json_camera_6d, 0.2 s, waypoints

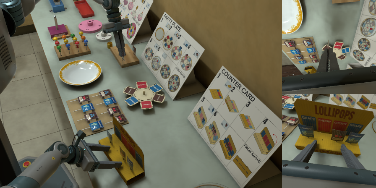R -115 251 1311, 68 17 71, 54 54 -64, 86. L -95 -204 1647, 20 93 30, 89 -30 34, 5. Base. Camera 1091, -1 -76 -65
{"right": {"position": [-0.115, 0.251, 1.311], "rotation": [0.494, -0.824, -0.280, 0.540, 0.542, -0.644], "gripper": 0.086}, "left": {"position": [-0.095, -0.204, 1.647], "rotation": [-0.403, -0.197, 0.894, 0.894, -0.296, 0.337], "gripper": 0.005}, "base": [0.000, 0.000, 0.000]}

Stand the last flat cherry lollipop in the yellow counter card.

{"right": {"position": [-0.116, 0.255, 1.313], "rotation": [0.501, -0.822, -0.271, 0.539, 0.542, -0.645], "gripper": 0.086}, "left": {"position": [-0.103, -0.160, 1.590], "rotation": [-0.413, -0.182, 0.892, 0.886, -0.308, 0.348], "gripper": 0.000}, "base": [0.000, 0.000, 0.000]}
